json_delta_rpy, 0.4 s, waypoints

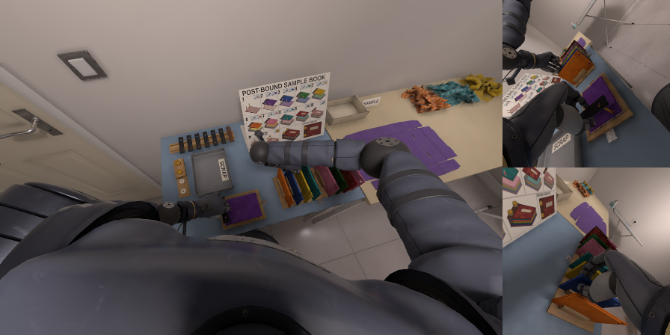R 455 -67 105, -1 -17 -98, 48 -87 15, 15, tips 15 32 124, 23 62 125, 6 62 126, -9 41 66, -22 39 59. L 233 157 69, 25 -12 -96, -44 87 -22, 9, tips 15 -30 124, 15 -66 126, 7 -44 67, -10 -41 60, -21 -40 54. Base. Head 13 63. Camera 111 15 735, 44 11 -89, 23 -97 0

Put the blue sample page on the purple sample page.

{"right": {"position": {"x": 0.0, "y": 0.2, "z": 0.1}, "rotation": {"roll": -0.4, "pitch": -0.6, "yaw": 0.0}, "grip": 0.17, "thumb": {"thumb_x": -1.1, "thumb_y": -2.1, "thumb_z": 1.2}, "index": {"index_x": 0.0, "index_y": -0.1, "index_z": 0.0}, "middle": {"middle_x": -0.4, "middle_y": 0.9, "middle_z": -0.1}, "ring": {"ring_x": 0.0, "ring_y": -0.9, "ring_z": -1.4}, "little": {"little_x": 0.5, "little_y": -1.1, "little_z": -1.2}}, "left": {"position": {"x": 0.9, "y": -1.5, "z": -2.8}, "rotation": {"roll": 0.1, "pitch": 0.0, "yaw": 0.0}, "grip": 0.00, "thumb": {"thumb_x": 0.1, "thumb_y": -4.5, "thumb_z": -1.0}, "index": {"index_x": 1.0, "index_y": 5.4, "index_z": -1.7}, "middle": {"middle_x": -0.1, "middle_y": 0.0, "middle_z": -0.1}, "ring": {"ring_x": -0.4, "ring_y": 0.5, "ring_z": -0.4}, "little": {"little_x": 0.4, "little_y": 0.0, "little_z": 0.0}}, "base": {"forward": -0.1, "left": 0.0, "turn_left": 0.0}}
